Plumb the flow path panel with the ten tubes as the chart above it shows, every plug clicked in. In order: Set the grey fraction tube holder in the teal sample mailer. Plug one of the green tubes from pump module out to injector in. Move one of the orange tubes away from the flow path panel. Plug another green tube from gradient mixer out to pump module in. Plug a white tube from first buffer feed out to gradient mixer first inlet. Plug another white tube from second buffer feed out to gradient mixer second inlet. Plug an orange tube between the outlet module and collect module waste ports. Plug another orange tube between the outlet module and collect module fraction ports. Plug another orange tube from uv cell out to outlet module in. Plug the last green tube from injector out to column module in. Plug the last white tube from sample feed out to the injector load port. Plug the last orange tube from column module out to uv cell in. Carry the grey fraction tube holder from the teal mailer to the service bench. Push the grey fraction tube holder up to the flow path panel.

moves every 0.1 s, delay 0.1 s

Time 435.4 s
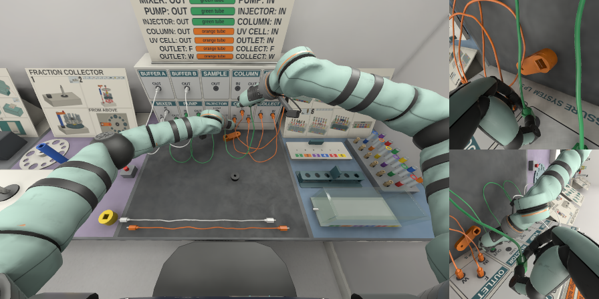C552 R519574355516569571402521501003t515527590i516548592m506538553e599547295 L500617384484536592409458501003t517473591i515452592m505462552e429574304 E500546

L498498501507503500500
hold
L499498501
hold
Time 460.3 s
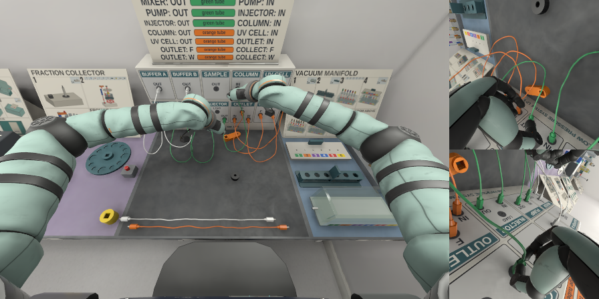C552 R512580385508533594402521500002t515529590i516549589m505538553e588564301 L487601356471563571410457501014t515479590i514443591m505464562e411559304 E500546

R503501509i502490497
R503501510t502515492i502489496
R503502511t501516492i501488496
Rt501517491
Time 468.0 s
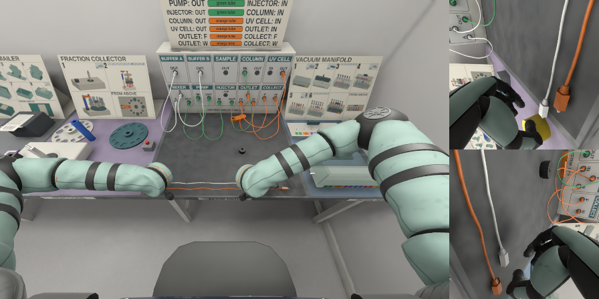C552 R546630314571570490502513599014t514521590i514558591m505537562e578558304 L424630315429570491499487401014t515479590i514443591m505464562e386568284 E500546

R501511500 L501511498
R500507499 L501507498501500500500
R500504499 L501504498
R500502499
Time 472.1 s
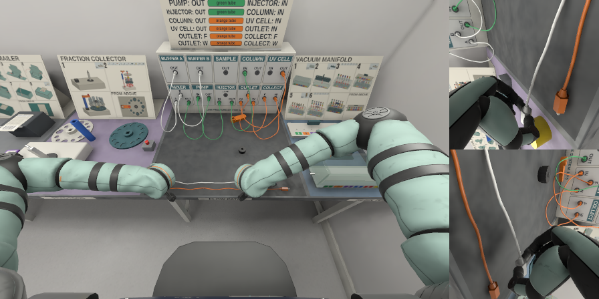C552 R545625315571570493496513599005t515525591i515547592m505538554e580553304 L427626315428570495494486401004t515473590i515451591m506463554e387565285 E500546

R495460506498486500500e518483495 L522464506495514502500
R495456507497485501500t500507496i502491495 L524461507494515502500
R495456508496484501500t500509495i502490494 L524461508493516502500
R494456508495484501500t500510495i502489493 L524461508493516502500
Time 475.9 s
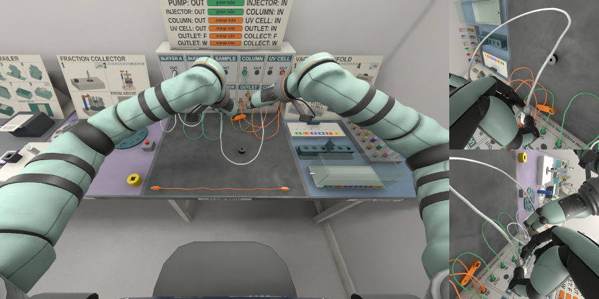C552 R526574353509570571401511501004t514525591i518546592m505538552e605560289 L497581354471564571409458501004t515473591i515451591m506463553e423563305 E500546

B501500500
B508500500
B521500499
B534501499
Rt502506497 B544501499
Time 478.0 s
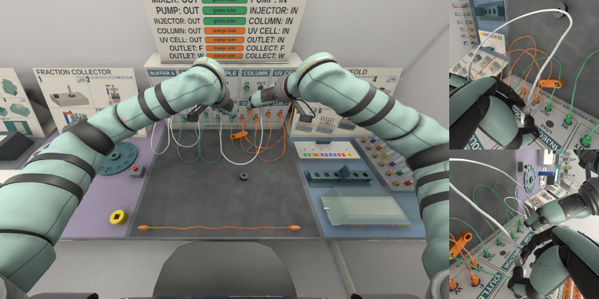C552 R526574353509570571401511501004t516525591i518546592m505538552e605560289 L497580354471564571409458501004t515473591i515451591m506463553e423563306 E500546

hold
hold
hold
hold
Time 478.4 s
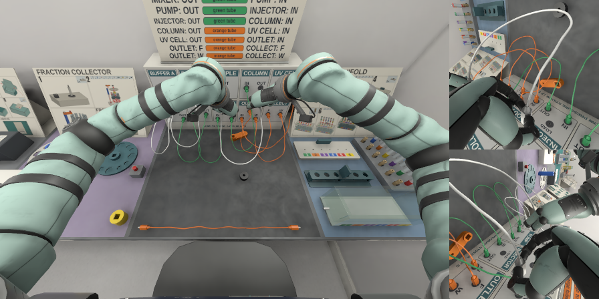C552 R526574353509570571401511501004t516525591i518546592m505538552e605560289 L497581354471564571409458501004t515473591i515451591m506463553e423563305 E500546

hold
hold
hold
hold
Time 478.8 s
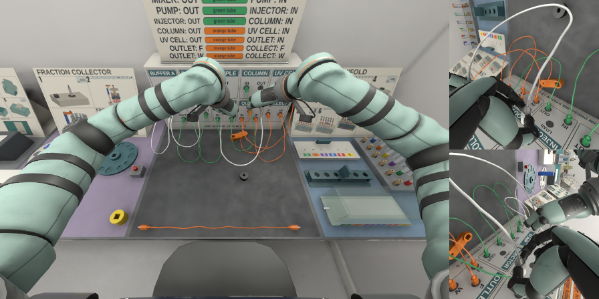C552 R526574353509570571401511501004t516525591i518546592m505538552e605560289 L497581354471564571409458501004t515473591i515451591m506463553e423563305 E500546

hold
hold
hold
hold
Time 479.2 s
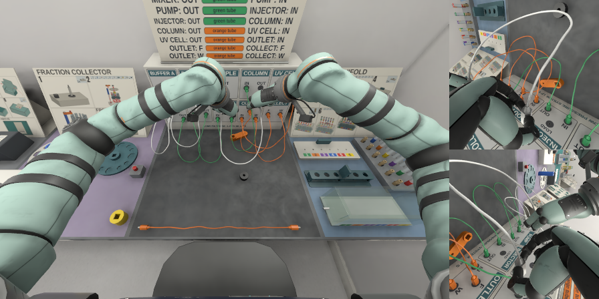C552 R526574353509570571401511501004t516525591i518546592m505538552e605560289 L497581354471564571409458501004t515473591i515451591m506463553e423563305 E500546

hold
hold
hold
hold
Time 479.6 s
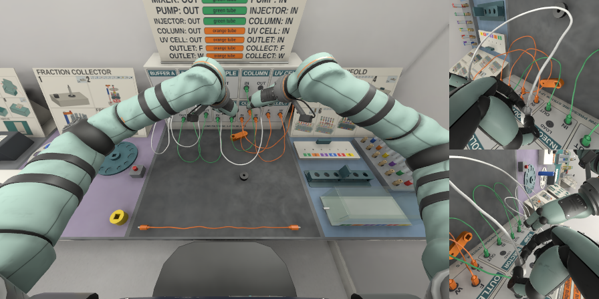C552 R526574353509570571401511501004t516525591i518546592m505538552e605560289 L497581354471564571409458501004t515473591i515451591m506463553e423563305 E500546

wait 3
R498498499 L501503500501500500500
R497498500 L502510501503500500500
R497499500 L504519505507500500500
R497499500 L505528511510500500500
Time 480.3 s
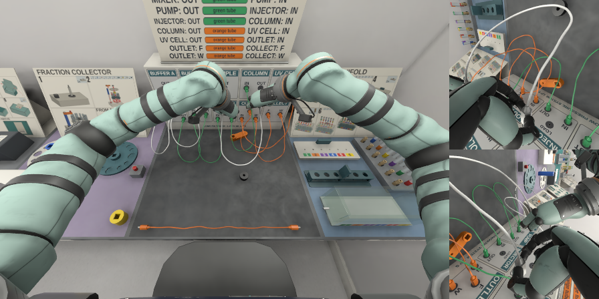C552 R525574354509570571401511501004t516525591i518546592m505538552e604560290 L498586355471560574410457499004t515473591i515451591m506463553e423567305 E500546

R495498501 L504532520510499500500t499492496i501507496
R494498501 L502533528508500500500t500490495i502509495
R494498501 L501532533503500500500t500488494i502510494
R494498501 L500529535497500500500t501487493i503512493
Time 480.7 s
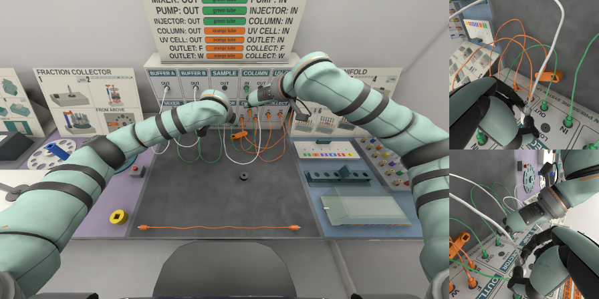C552 R524574354509570571401511501004t516525591i518546592m505538552e602560291 L499599365470553580410458494004t515473591i515451591m506463553e427575303 E500546

R495498501 L499521534492500499500t501486493i503513492
R496498501 L499513530490500499500t501484492i503514491
R497499500 L500506522492501500500
R498499499 L500501514495501499500
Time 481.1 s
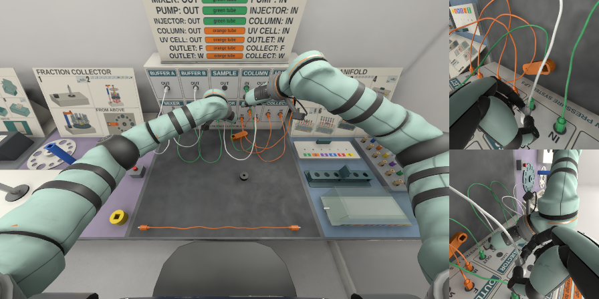C552 R522574355509570571401511501004t516525591i518546592m505538552e601560292 L499608379470562573410457499003t515473591i515451591m506463553e436572304 E500546

R498498498500499500500 L499498506498500499500
Lt501488494i502511494
R499498499 Lt500493496i501507496
hold
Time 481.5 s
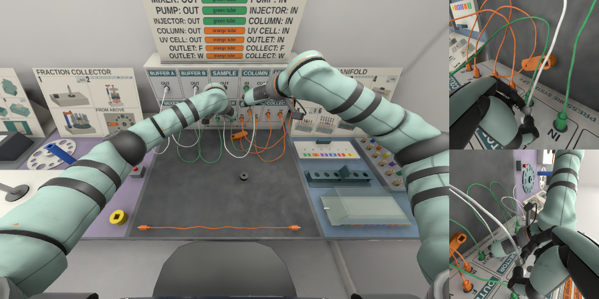C552 R521574355508570571401511500004t516525591i518546592m505538552e601560292 L500608382471564571409458501003t515473591i516451592m506463553e437571305 E500546

L499498499
hold
hold
hold
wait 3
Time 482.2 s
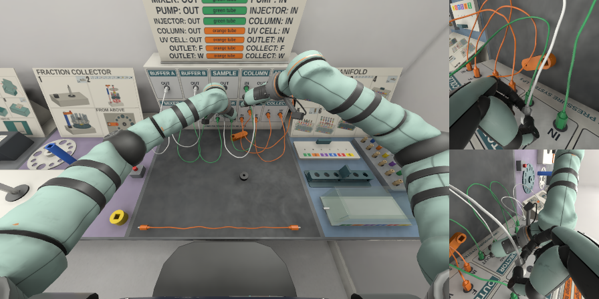C552 R521574355508570571401511500004t516525591i518546592m505538552e601560292 L499608382471564571409458501004t515473591i515451591m506463553e437571305 E500546

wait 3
L499498500
L498498502
L498498502
L498498501
L499498501
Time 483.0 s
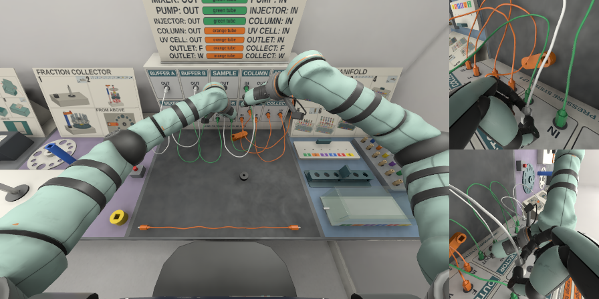C552 R521574355508570571401511500004t516525591i518546592m505538552e601560292 L499608383471564571409458501004t515473591i515451591m506463553e438571305 E500546

L499498502
L499498502
L499498502
L499498502t500491496i501508496
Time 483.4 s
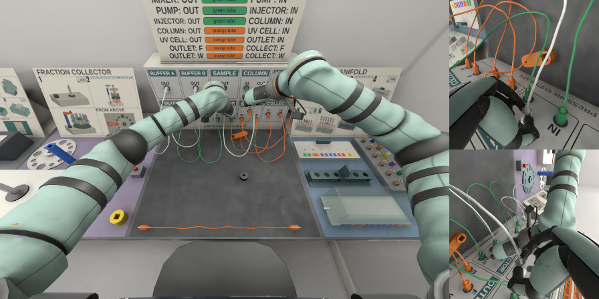C552 R521574355508570571401511500004t516525591i518546592m505538552e601560292 L499608385471564571409458501004t515473590i515451591m506463553e439570305 E500546

L499498502t501489495i502509495
L499499502504502500500t501488494i502511494
L499499501509504500500t501486493i503512493
L498500500513506500500t500485493i501513492
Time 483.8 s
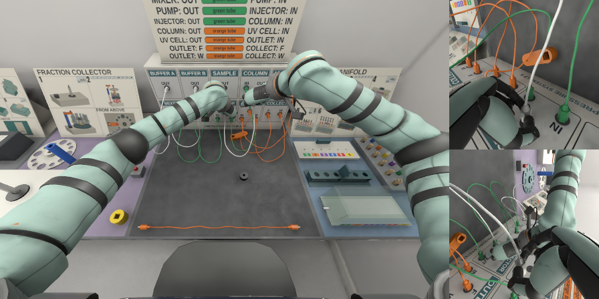C552 R521574356508570571401511500004t516525591i518546592m505538552e601560293 L499608386473559576409458501003t516473590i516452591m506463553e437572305 E500546

L498500500515507500500t500484492i502514491
L498499500515507500500
L499499500515507500500
L499499500514506500500
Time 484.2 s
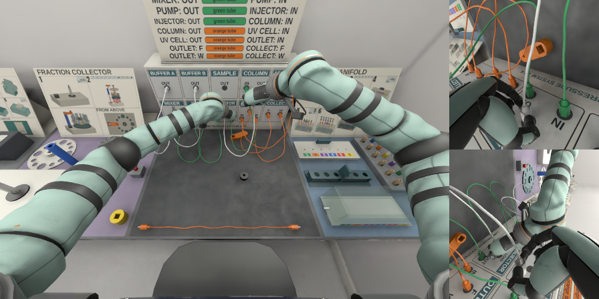C552 R521574356508570571401511500004t516525591i518546592m505538552e601560293 L500607386481541589409458501003t515473590i516452591m506463553e431577303 E500546

Rt502507497 L499499500511505500500
L499498500507503500500
hold
hold
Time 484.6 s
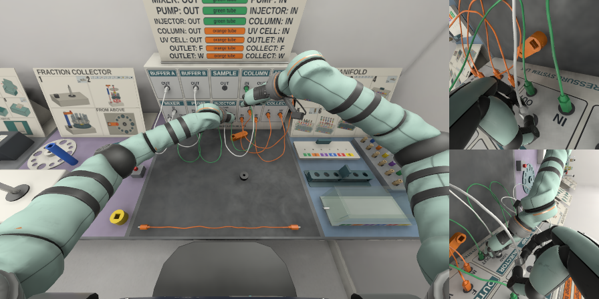C552 R521574356508570571401511500004t517525591i518546592m505538552e601560292 L500607386486531594409458500003t515473590i516452591m506463553e428580301 E500546

hold
hold
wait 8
L499497501500501500500
Lt502478487i504519486
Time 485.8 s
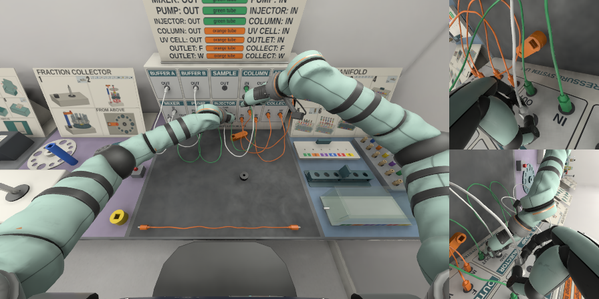C552 R521574356508570571401511500004t517525591i518546592m505538552e601560292 L500607386486531594409458501003t515473590i516451591m506463553e428580301 E500546

L499498502500501500500t503475483i505522482
L498498503i505523482
Rt499507496 L498498504t502474482
L498499505
